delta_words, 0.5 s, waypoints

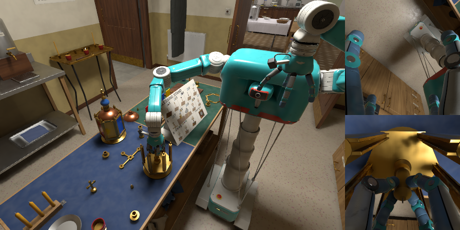R -89 712 634, -1 100 1, 94 0 35, 18, tips 0 -15 122, 15 0 123, 0 16 123, -16 0 123. L 354 286 496, 0 100 0, -87 0 50, 126, tips 0 73 123, 73 0 123, 0 -73 123, -73 0 123. Base. Camera 1645, 0 60 80, 100 1 0

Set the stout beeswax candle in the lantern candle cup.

R up 1 cw 1 open 5t500497500i503500500m500503500r497500500 L right 0 tipaway 0 B500500500
